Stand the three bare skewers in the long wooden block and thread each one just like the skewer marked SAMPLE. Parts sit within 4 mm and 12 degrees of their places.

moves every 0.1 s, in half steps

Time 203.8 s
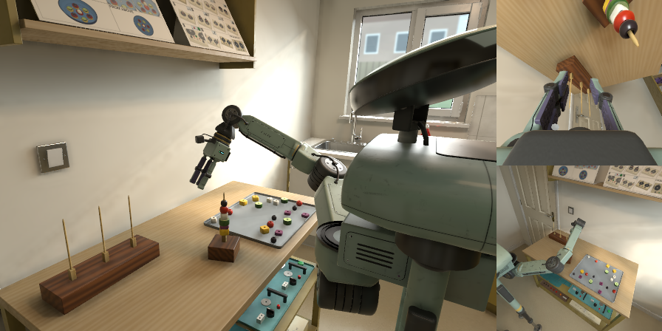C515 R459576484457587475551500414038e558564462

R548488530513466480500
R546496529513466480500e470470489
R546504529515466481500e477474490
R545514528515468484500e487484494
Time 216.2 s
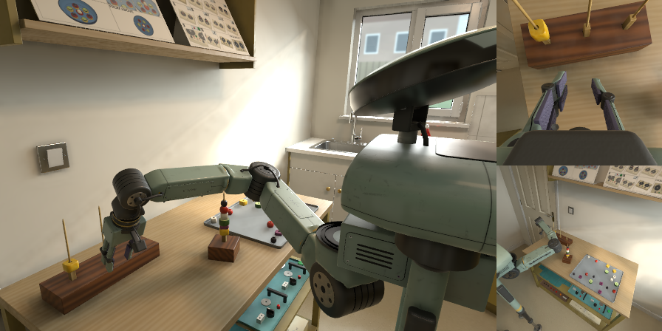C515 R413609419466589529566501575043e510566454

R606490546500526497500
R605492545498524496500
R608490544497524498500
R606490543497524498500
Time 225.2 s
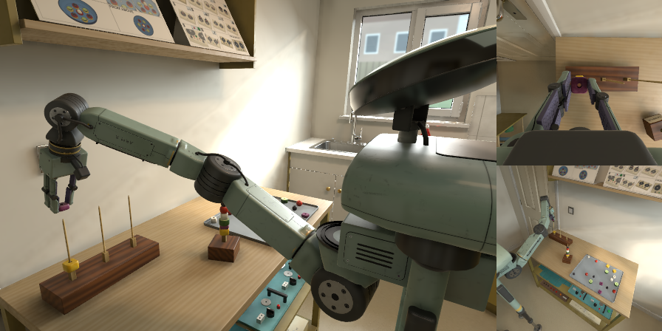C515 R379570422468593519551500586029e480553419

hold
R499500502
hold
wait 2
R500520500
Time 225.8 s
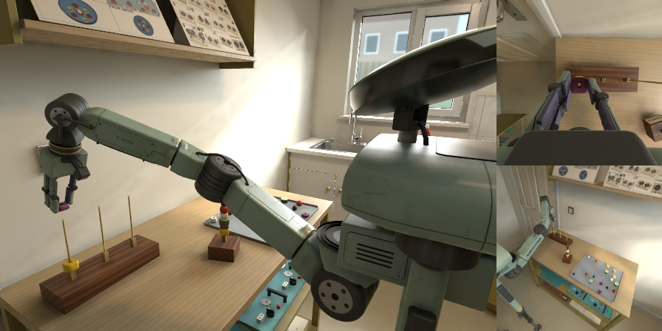C515 R379570422467593519551500586029e480553419

R501538498
R502542501
R500536500
R500546500
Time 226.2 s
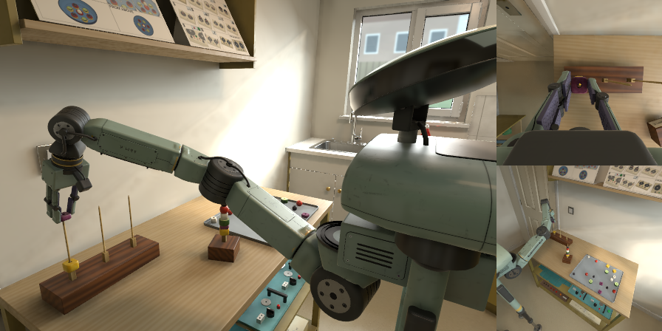C515 R379578422467592519551500586029e482556424

R500558500
R502574501
R501582498500500503500
R501584498504500508500
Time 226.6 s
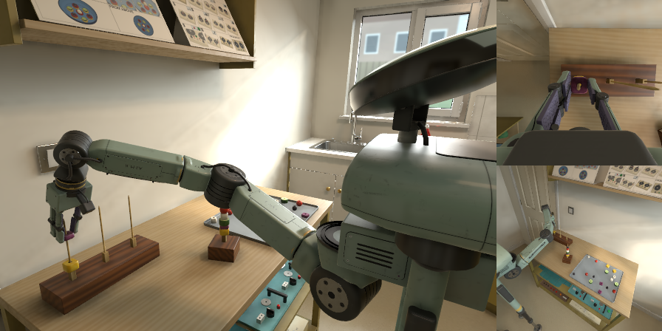C515 R379593422467592520551500586029e484563432

R503580500507500511500
R503568500505500509500
R501550498
R501526498
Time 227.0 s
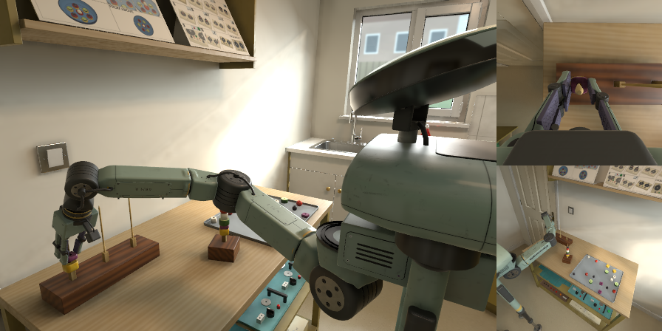C515 R380608422461589523551500586029e487568438

hold
hold
hold
R500500500500500500512
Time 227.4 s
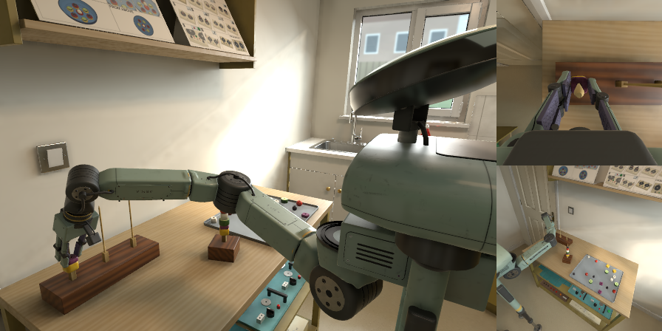C515 R380609422461589523551500586029e487569439

hold
hold
hold
hold
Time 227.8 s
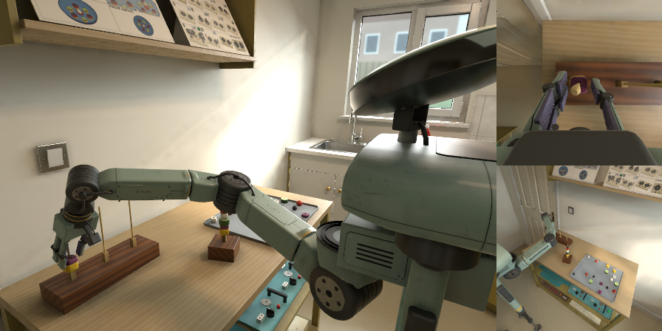C515 R380609422461589523551500586041e487569439

hold
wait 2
R520496488e510502510
R545490475500502500500
R571486465500504500500
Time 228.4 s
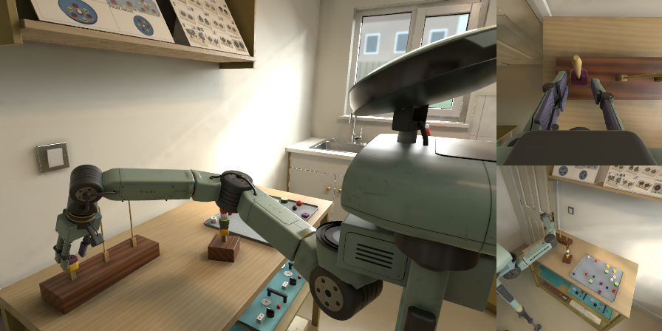C515 R384608419461589523551500586041e490569441

R593484463498504499500
R605492486500506497500
R610500516500510497507
R606506537498512496500
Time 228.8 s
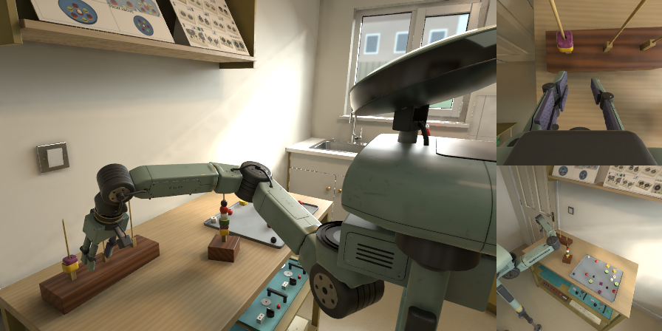C515 R405606416462589525555500583041e503564450

R606508546498512496500
R604508549498510496500e591508543
R602508548498510496500
R604510549498512496500
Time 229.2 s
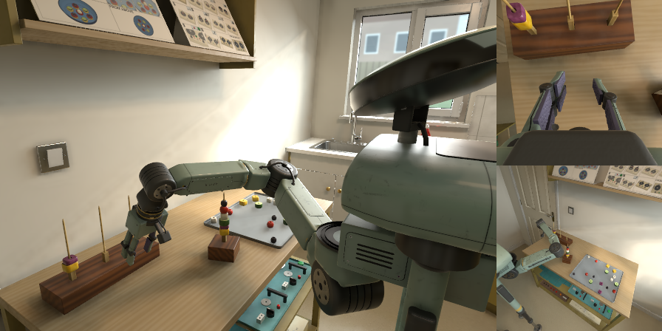C515 R427607426465590527561500579049e523565459

R606510550498512496500
R606508550498512496500
R604508549497512498500
R602510548497512498500
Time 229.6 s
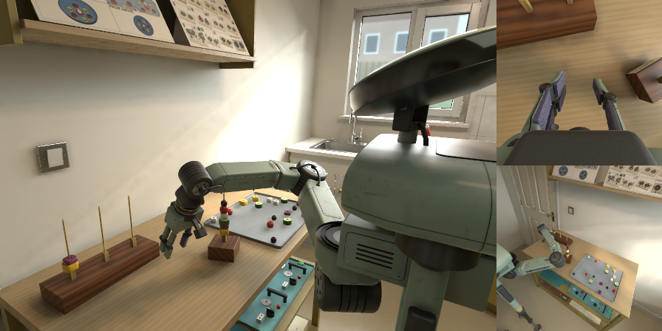C515 R447609435468590529567500574048e546568464

R606510550498512496500
R607510549498510496500e609530494
R605510547498510496500e611536488
R602510548498512496500
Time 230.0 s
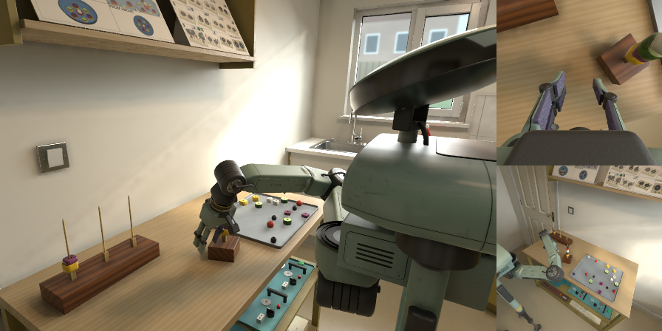C515 R471611446472591530573500568048e570574463

R604508552498512496500
R603508556498512499500
R598508557498512499500
R594510562498512496500
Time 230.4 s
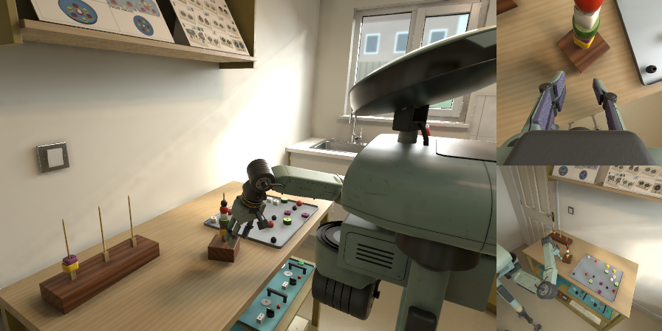C515 R491613456474592531578501562048e594582455

R592510568498512496500
R585510573498512499500
R583510578498512499500
R575510582500512497500
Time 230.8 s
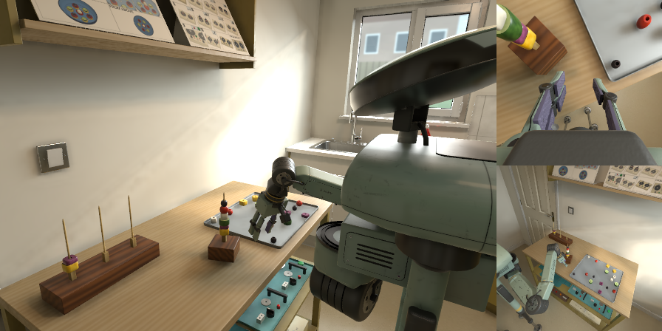C515 R512615473478592531584501555048e609590444

R570510586500512497500
R563510591498512499500
R560510596500512497500
R552510599500512497500
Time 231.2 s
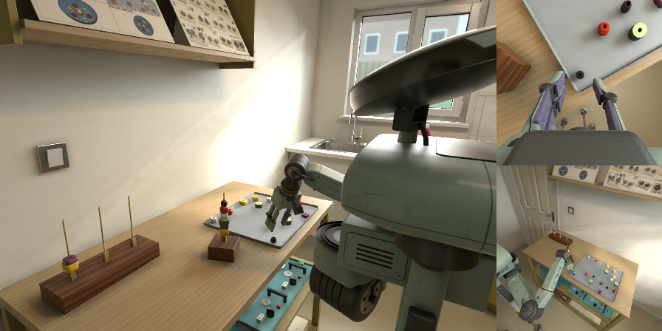C515 R526617493482593532588501547048e614593439

R546510603500512497500
R538510607498512499500e481504521
R534508608500512500500e471500528
R528510606501512498500e468496531
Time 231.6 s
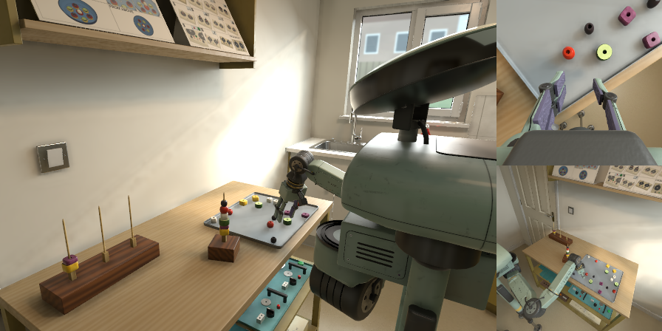C515 R535619512485594531591501541048e611593443

R527510605501510498500
R518506583501508498500
R513506558501506498500
R504500531
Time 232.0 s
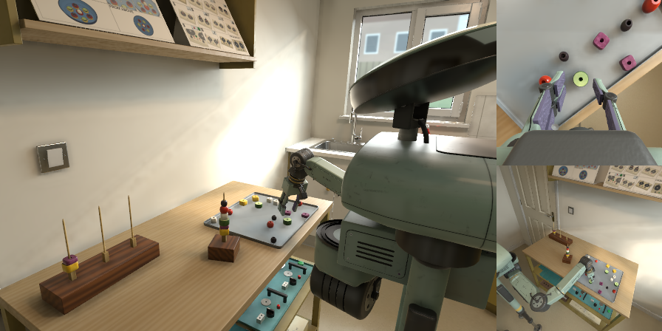C515 R540621532488594531594500534048e604592449

hold
hold
hold
hold
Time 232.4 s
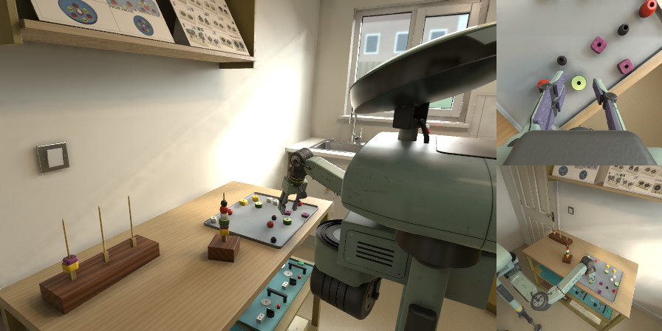C515 R540621534489594532594500534048e603592449

R497514500
R497532500
R497546500
R498548499
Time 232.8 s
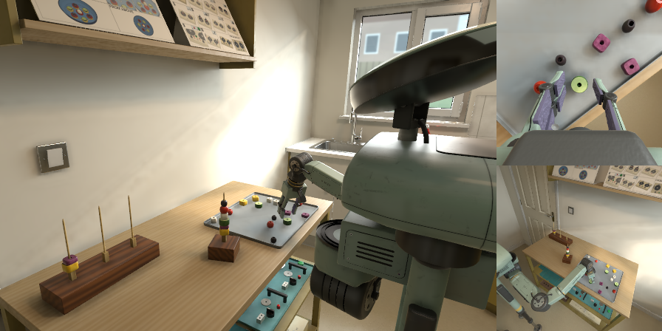C515 R540627534489594532594500534048e604595449

R498542499
R500530500
R500516500
hold
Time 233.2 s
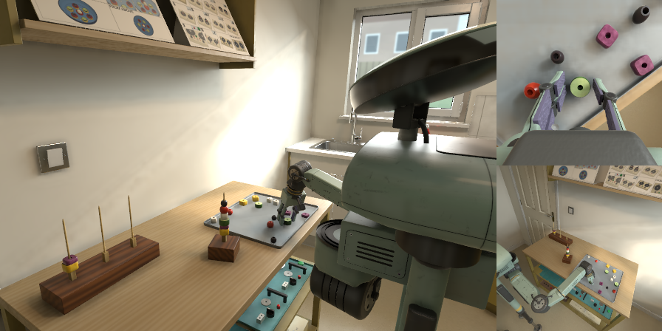C515 R540633534489594532594500534049e604598448

hold
R500500500500500500481
hold
hold
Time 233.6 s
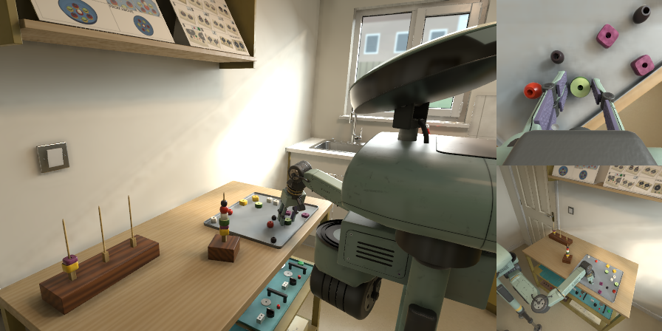C515 R540633534489594532594500534043e604598448

hold
hold
hold
hold
R500500500500502500496
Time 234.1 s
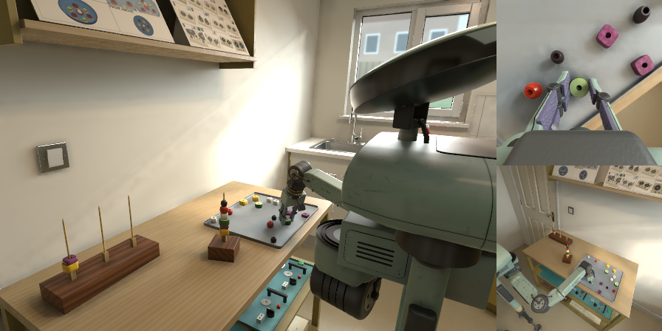C515 R540633534488594532594500534032e604598448

hold
R500500500500500500500
hold
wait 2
R500476500
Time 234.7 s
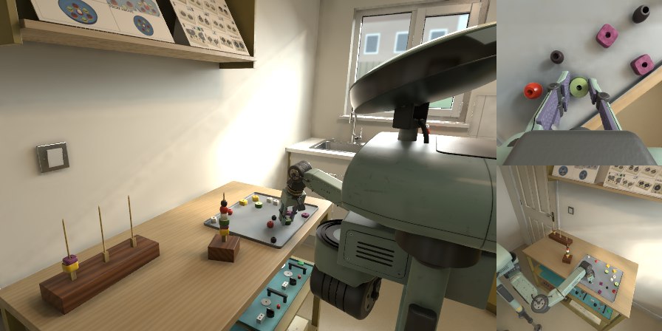C515 R540633534489594532594500533031e604598448

R498450499500498500500
R486424492500494500500e490466510
R469416481500494500500
R445426469500492500500
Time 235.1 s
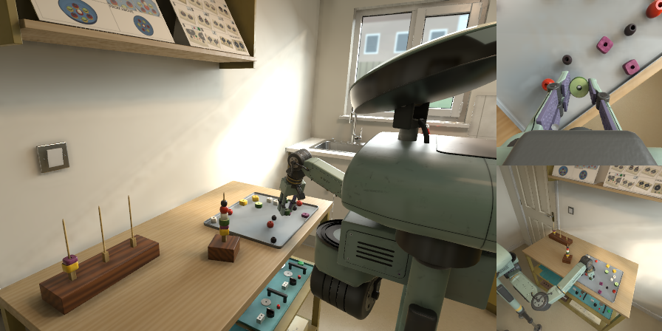C515 R537619532487594532593500536031e603591450

R424438458500490500500
R418452453500490500500
R413454449500490500500
R417456450500490500500
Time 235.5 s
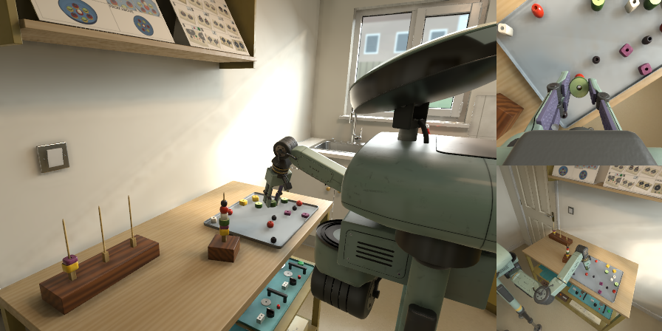C515 R520608522485594531590500543031e596584453

R416456449499490502500
R414456450497490500500
R416456452498490499500
R414454450500488500500e441472520
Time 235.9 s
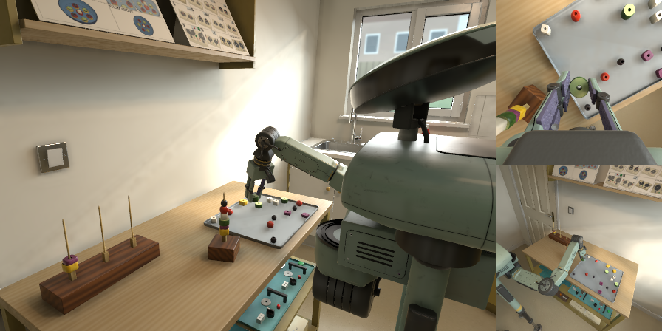C515 R502598511484594529587500549031e586577458

R414454450502490501500
R416456452499490502500
R414454450500490500500
R413454449500490500500
